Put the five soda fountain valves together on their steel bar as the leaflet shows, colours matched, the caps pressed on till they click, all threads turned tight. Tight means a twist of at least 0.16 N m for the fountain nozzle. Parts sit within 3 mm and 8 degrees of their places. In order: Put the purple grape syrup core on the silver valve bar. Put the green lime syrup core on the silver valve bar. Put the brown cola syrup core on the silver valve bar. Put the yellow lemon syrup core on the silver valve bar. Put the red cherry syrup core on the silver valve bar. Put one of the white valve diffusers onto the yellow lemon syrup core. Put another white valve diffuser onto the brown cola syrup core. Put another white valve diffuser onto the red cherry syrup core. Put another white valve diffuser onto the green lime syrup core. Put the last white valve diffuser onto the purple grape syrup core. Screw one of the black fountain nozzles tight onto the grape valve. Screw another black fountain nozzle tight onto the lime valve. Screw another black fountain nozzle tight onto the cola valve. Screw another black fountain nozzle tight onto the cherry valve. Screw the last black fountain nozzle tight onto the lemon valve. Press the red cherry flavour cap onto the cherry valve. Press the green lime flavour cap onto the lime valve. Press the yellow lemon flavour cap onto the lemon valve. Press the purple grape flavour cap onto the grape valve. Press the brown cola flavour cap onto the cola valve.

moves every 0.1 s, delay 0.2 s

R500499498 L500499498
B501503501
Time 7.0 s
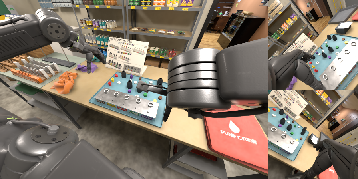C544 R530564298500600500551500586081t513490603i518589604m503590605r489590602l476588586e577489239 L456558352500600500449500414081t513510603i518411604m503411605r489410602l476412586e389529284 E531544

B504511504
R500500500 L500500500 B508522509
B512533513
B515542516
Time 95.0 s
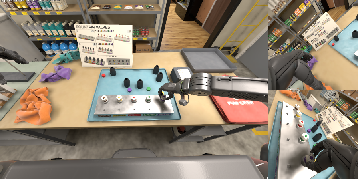C553 R542610321501600500431501572021t513523604i520557605m505556604r492535548l482534543e622545271 L398554313500600500502500400081t513510603i518411604m503411605r489410602l476412586e377525219 E499553

R501499500t500499500i500502500m500502500r500499500
R501494501t500499500i500503500m500503500
R501489504500499500500t500498500i500503500m500503500
R502485516499495499500t500491500i500508500m500508500r500500502l500499503
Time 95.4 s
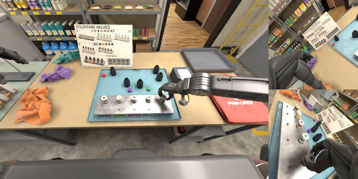C553 R542610321501600500431501572025t513521604i520559605m505558605r492534548l482534543e622544271 L398554313500600500502500400081t513510603i518411604m503411605r489410602l476412586e377525219 E499553

R503485532498491498500t500486500i500513500m500513500r500501504
R505489552496487496500t500483500i500517500m500517500r500500504
R505494567496484495500i500511500r500500502l500500504e470485543
R506497575496482494500m500506500r500500502
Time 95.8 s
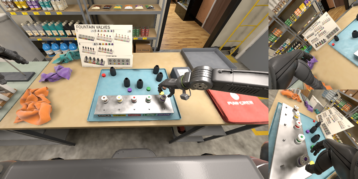C553 R543605329502600498426503567047t512510605i520570605m505569605r492534550l482533546e619541277 L398554313500600500502500400081t513510603i518411604m503411605r489410602l476412586e377525219 E499553

R506498576497481494500
R505499570498482494500r500500502
R504501561498484495500l501500501
R503504546499487496500r500500502e460511533
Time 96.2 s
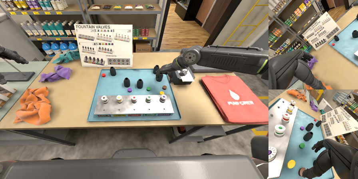C553 R545604351510599494415512551064t512501604i520578605m505578605r492534553l482533549e609539289 L398554313500600500502500400081t513510603i518411604m503411605r489410602l476412586e377525219 E499553

R503508532500491497500e469510523
R502508517
R502506507501498498500
hold
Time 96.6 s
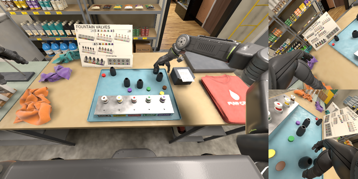C553 R547606370516599493408517535065t512501604i520578605m505578605r492534555l483533550e593544303 L398554312500600500502500400081t513510603i518411604m503411605r489410602l476412586e377525218 E499553

hold
R501501499
hold
hold
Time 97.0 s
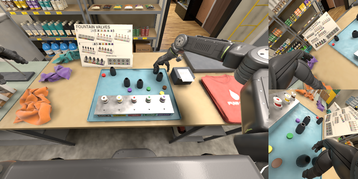C553 R547607372517598494408518534065t512501604i520578605m505578605r492534555l483533550e593544303 L398554312500600500502500400081t513510603i518411604m503411605r489410602l476412586e377525218 E499553

R501510499t500503500i500496500m500497500
R501522498t500506500i500494500m500495500
R501531498m500495500
R501532498t500504500m500498500
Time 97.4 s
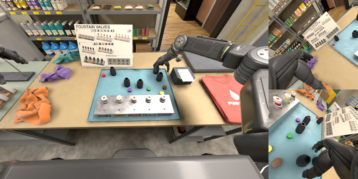C553 R547609372517598494408518534061t512502604i520576605m505576605r492534555l483533550e593546304 L398554312500600500502500400081t513510603i518411604m503411605r489410602l476412586e377525218 E499553

R501525499t500509500i499495500m500496500r500500499l500500498
R501516499t500501500i500499500m500499500r499500500l499500500
R501508499l500500501
Rr500500501l500500501
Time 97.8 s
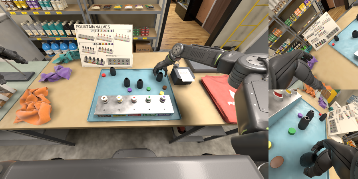C553 R547619371517598494408518534048t513510604i520570605m505571605r492534555l482533549e592552304 L398554312500600500502500400081t513510603i518411604m503411605r489410602l476412586e377525218 E499553

Ri500501500
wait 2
Rt500505500i500495500m500495500
R500499499
Rt500505500i500495500m500495500
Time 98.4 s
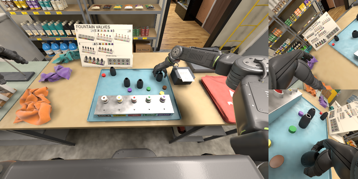C553 R547621372517598494408518534051t512508604i520571605m505572605r492534556l482533550e592552304 L398554312500600500502500400081t513510603i518411604m503411605r489410602l476412586e377525218 E499553

Rt500504500i500495500m500496500
Rt500501500i500499500m500500501
Rt501507499i499497500m500498500r500500499l500500499
R501494499t501513498i499495499m500495499r500500497l500500498
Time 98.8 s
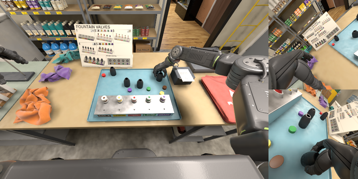C553 R547621372517598494408518534041t512512605i520565605m505566605r492534556l482533550e592552304 L398554312500600500502500400081t513510603i518411604m503411605r489410602l476412586e377525218 E499553

R501486499t501515498i499493499m500494498l501500498
R501472499t501513498m500494498r500500498l501500498e501484500
R500459497500497500500t501514498i499491499m500492499r500500498l501500498
R499448488500484500500m500492499r500500498
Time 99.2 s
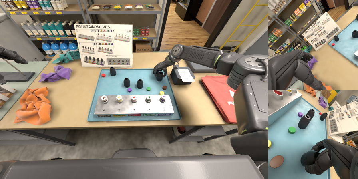C553 R547616371517598494408518534038t513515604i520566605m505565605r492534553l482533548e592550304 L398554312500600500502500400081t513510603i518411604m503411605r489410602l476412586e377525218 E499553

R498444477500469500500r500500498l500500498
R497455467500453500500e503486497
R497471461499444500500t501515497r500500498l500500498e497483500
R497486458499438500500e492477501
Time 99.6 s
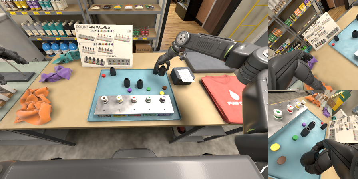C553 R546601367518598499402518512038t513514604i520565605m505564605r492534551l482533546e594544302 L398555312500600500502500400081t513510603i518411604m503411605r489410602l476412586e377525218 E499553

R497494457499436500500e488471502
R497498456499436500500t500514497i500492499m500494498r500501498l500501499e482462502
R497499456499436500500e475453500
R498500456499437499500e470451499
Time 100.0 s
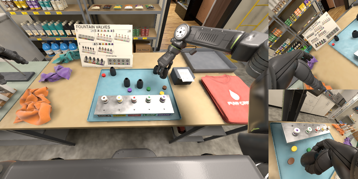C553 R545596351513598513426519435037t513515604i520565605m505565605r492534549l482533544e592533302 L398555312500600500502500400081t513510603i518411604m503411605r489410602l476412586e377525218 E499553

R499500457499437499500e471455496
R499500457498437499500t501515498r499501499l500501499e476463494
R499500458498437499500e482472493
R499500461499440499500e489480493
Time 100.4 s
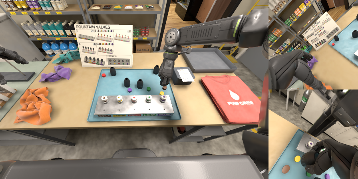C553 R543596337501598519492519402037t512515604i521565605m505565605r492535547l482534543e584517300 L398555312500600500502500400081t513510603i518411604m503411605r489410602l476412586e377525218 E499553

R499501465499446499500e495486493
R499502471499457500500t502514498r500501500e497491496
R500503479499469500500t502513498e497495498
R500503487499481500500t502512498i499493499
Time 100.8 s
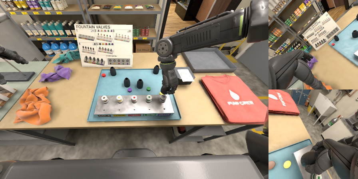C553 R542596324490598516555519419037t512515605i521565605m505565605r491536547l482535543e581510297 L398554313500600500502500400081t513510603i518411604m503411605r489410602l476412586e377525219 E499553

R500503492499489500500m500494499
hold
hold
hold
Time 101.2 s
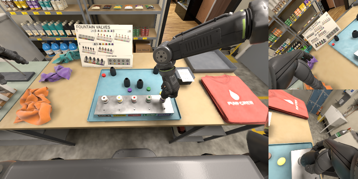C553 R542597321487598513569518430038t513515605i520565605m505565605r491536547l482535543e581510297 L398555313500600500502500400081t513510603i518411604m503411605r489410602l476412586e377525219 E499553

R501503499500500499500t501512498m500495499
R501508499501500498500
R501514499
R501518499t501511498
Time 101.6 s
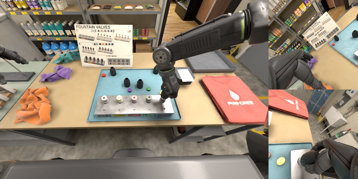C553 R542598321488598512569517430038t513515605i520565605m505565605r491536547l482535543e581510297 L398555313500600500502500400081t513510603i518411604m503411605r489410602l476412586e377525219 E499553

R501521499e494509508
R501521499
R501518499
R500514499
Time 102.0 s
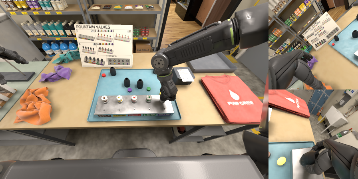C553 R542604321489599513569517430038t513514605i520565605m505565605r491536547l482535543e579513300 L398555313500600500502500400081t513510603i518411604m503411605r489410602l476412586e377525219 E499553

R501509499
R501505499500504500500
R501502499500522500500e503503501
R500502499500543500500
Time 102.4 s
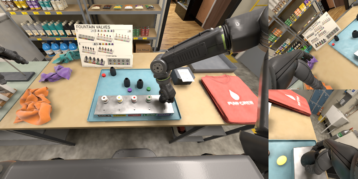C553 R542609321489599513569517429038t513514604i520564605m505565605r491536547l482535543e578516302 L398554313500600500502500400081t513510603i518411604m503411605r489410602l476412586e377525219 E499553

R499502499500559500500t501513498e522515498
R499502499500565500500e534523495
R499502500500566500500e543530491
R500502500500566501500e548534486
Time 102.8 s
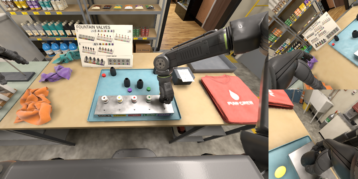C553 R542609321498599517526517405038t512514604i521564605m505564605r491536547l482535543e581518302 L398555313501600500502500400081t513510603i518411604m503411605r489410602l476412586e377525219 E499553

R500502500500566501500e551537480
R500502500500566501500e548536476
R501501501500566500500e543531473
R501501501500566500500
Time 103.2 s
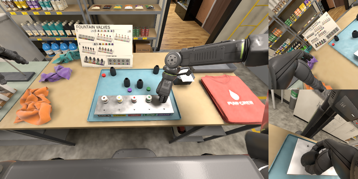C553 R541609321512598513442518421038t512514604i521564605m505564605r491536547l482535543e600531296 L398555313501600500502500400081t513510603i518411604m503411605r489410602l476412586e377525219 E499553

R501501501500566501500e533517470
R501501501501566501500e528514471
R502501501501566501500t503513498
R502501500501566501500e518510477
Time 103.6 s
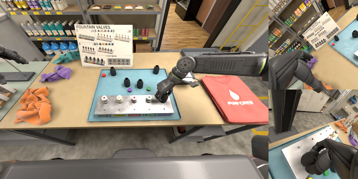C553 R542610321518598500403518487038t512514604i521564605m505565605r491536547l482535543e612538286 L398555313501600500502500400081t513510603i518411604m503411605r489410602l476412586e377526219 E499553

R502501500500565501500
R502501499500565501500
R502502499501566501500
R502501499501566500500
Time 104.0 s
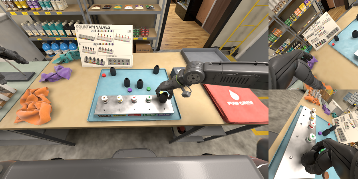C553 R542610321515598489417518552038t512515604i521565605m505565605r491536547l482535543e617540280 L398555313501600500502500400081t513510603i518411604m503411605r489410602l476412586e377526219 E499553

R502501499501566500500
R502501499501566500500e480496526
R502501498501566500500e470482533
R501501498500566500500e459466537
